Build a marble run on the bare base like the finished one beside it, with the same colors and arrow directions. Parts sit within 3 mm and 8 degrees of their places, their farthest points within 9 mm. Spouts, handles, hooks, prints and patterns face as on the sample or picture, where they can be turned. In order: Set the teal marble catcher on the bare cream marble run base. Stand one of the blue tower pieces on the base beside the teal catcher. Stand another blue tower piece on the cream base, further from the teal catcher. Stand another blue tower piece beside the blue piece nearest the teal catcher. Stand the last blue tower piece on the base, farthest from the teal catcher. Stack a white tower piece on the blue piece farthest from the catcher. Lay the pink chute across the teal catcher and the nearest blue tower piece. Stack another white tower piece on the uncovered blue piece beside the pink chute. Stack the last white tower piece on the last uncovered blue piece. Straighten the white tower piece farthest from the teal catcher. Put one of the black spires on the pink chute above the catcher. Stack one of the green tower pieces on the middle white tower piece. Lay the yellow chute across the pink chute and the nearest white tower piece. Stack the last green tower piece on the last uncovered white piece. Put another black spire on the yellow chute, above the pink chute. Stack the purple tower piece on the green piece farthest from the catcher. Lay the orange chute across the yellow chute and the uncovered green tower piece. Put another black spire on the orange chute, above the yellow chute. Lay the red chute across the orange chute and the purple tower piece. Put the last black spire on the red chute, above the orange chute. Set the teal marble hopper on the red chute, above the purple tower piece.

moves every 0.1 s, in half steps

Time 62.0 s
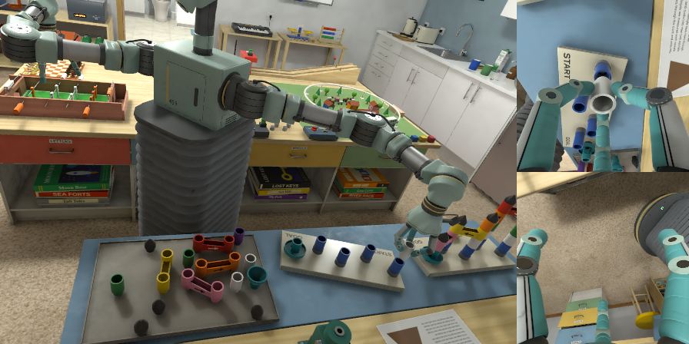C534 R324633567500600501586500449142t500418647i571541647m429541647e341587501 L642661420500600500558500418025t500520645i518490645m482490645e604599478

hold
L498498501
L496508502
L496518502
L497522503
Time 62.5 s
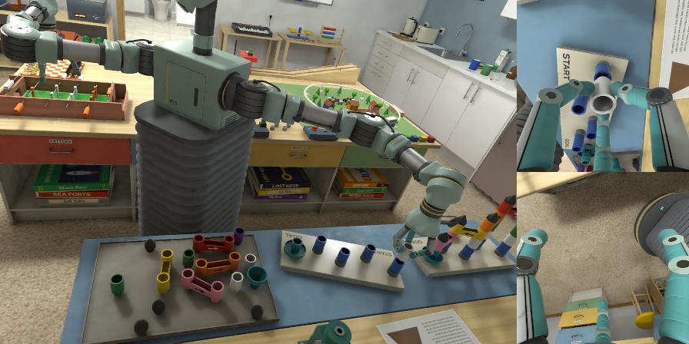C534 R324633567500600501586500449142t500418647i571541647m429541647e341587501 L642663419500600500558500418025t500520645i517490645m482490645e604600478

L499520503
L500516504
L499516503
L499522503
L499530503
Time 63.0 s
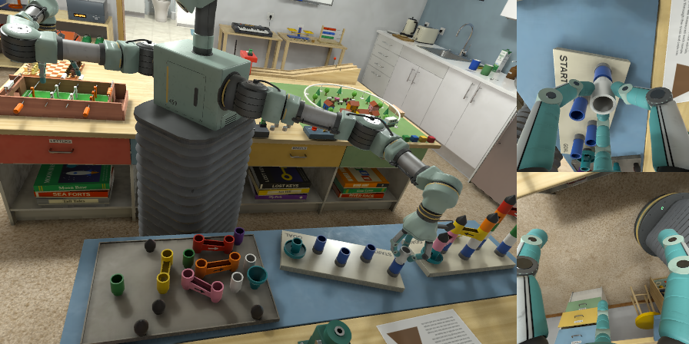C534 R324633567500600501586500449142t500418647i571541647m429541647e341587501 L641667420500600500558500418025t500520645i517490645m482490645e603602478

L499540503e497530497
L499546503i476514486m524513486e498528496
L499544503501500502500e497526499
hold
hold
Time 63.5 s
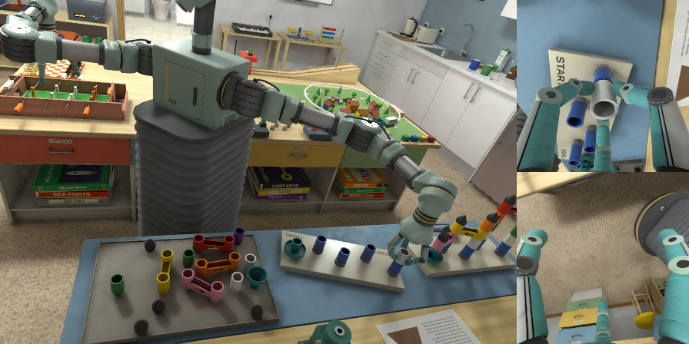C534 R323633567500600500586500449142t500418647i571541647m429541647e341587501 L641671420501600499558499418024t500521645i518491644m483491644e603605478

hold
hold
L501514502t500485494i481510491m517510492
L499508503t500495498i493504498m506503498
L499506503t500501500i500500501m499500500
L499504503t500502500i501499500m498499500
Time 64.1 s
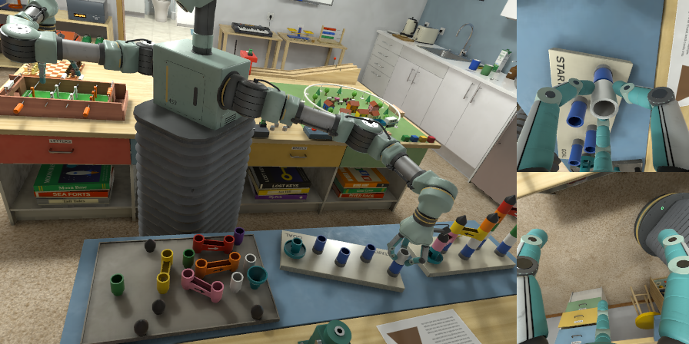C534 R324633567500600501586500449142t500418647i571541647m429541647e341587501 L641671420501600500558500418027t500523646i519490645m482490644e603605478

Lt500503500i502499499m497498500
L499492503t500503500i502498499m497498500
L499478503
L499464503
L499446503t500502500i503498501m497498501
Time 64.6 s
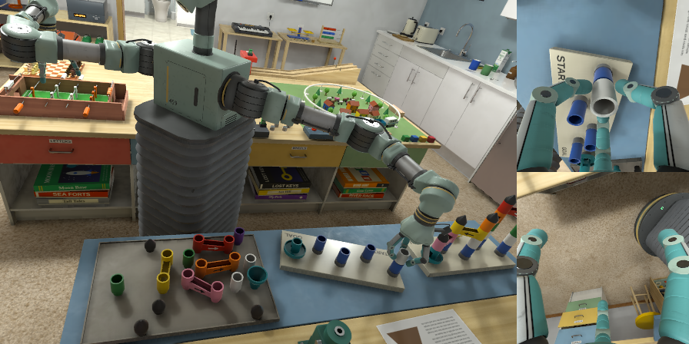C534 R324633567500600501586500449142t500418647i571541647m429541647e341587501 L641670420500600500558500418034t500527646i522488645m479488644e603604478

L496432502t500503501i504498502m497498502
L481414497i504497502m496498502
L458408490500498500500i502498501m497498501e502462510
L419428479500494500500t500501500
L381462469500492500500
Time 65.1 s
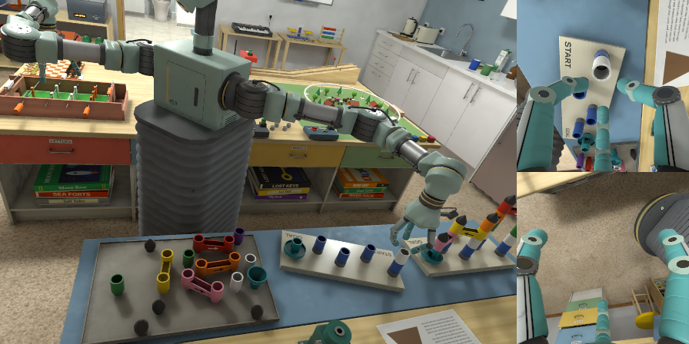C534 R324633567500600501586500449142t500418647i571541647m429541647e341587501 L635654418500600500559500419043t500530646i526485647m474486646e604596481

L356494461500488500500
Re500502500 L348510458501486502500e498524490
L346518459501484502500i501500500e496530476
L346520459499482503500e493532459
L346522459499482503500e490526448
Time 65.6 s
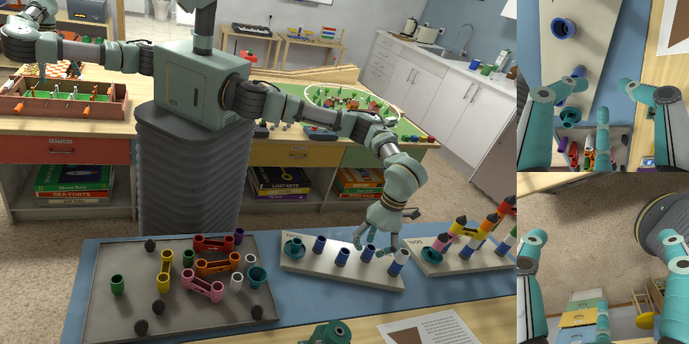C534 R324633567500600501586500449142t500418647i571541647m429541647e341587501 L604655409500600500566500425044t500530646i526485647m474485646e604600479

L347522461499480503500e487524440
L347524461501480502500
L349522460501478502500
L348522458501478502500
L348522458499478503500
